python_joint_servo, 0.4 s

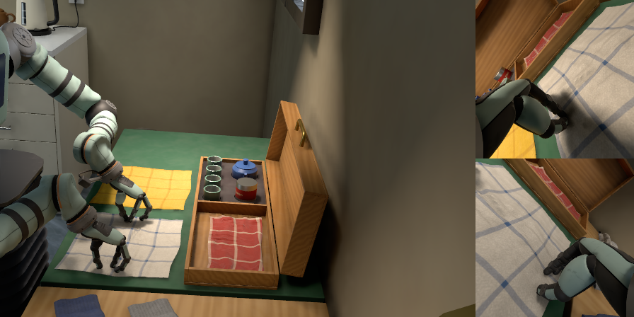R joints 27 49 -48 127 41 -97 98, 411 -181 793, 2 0 -100, 100 -3 2, 20, tips 12 14 104, 18 40 105, 3 53 105. L joints 49 28 -68 113 48 -112 118, 418 25 792, 0 0 -100, -100 2 0, 10, tips 14 -27 103, 18 -36 103, 3 -63 105. Torso joints 237. Base. Camera 630 -1145 1483, 3 92 -40, 100 0 8
right.servo_j([0.470, 0.858, -0.836, 2.214, 0.707, -1.698, 1.712])
right.gripper.move(0.020)
right.move_thumb(0.012, 0.014, 0.104)
right.move_index(0.018, 0.040, 0.105)
right.move_middle(0.003, 0.053, 0.105)
left.servo_j([0.853, 0.493, -1.179, 1.976, 0.832, -1.951, 2.057])
left.gripper.move(0.010)
left.move_thumb(0.014, -0.027, 0.103)
left.move_index(0.018, -0.036, 0.103)
left.move_middle(0.003, -0.063, 0.105)
torso.move(0.237)
base.move(0.000, 0.000, 0.000)

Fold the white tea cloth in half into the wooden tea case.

right.servo_j([0.468, 0.858, -0.835, 2.217, 0.706, -1.701, 1.713])
right.gripper.move(0.000)
right.move_thumb(0.015, 0.045, 0.095)
right.move_index(0.015, 0.024, 0.096)
right.move_middle(0.003, 0.044, 0.101)
left.servo_j([0.852, 0.493, -1.179, 1.974, 0.833, -1.948, 2.056])
left.gripper.move(0.000)
left.move_thumb(0.013, -0.028, 0.104)
left.move_index(0.018, -0.038, 0.104)
left.move_middle(0.003, -0.057, 0.105)
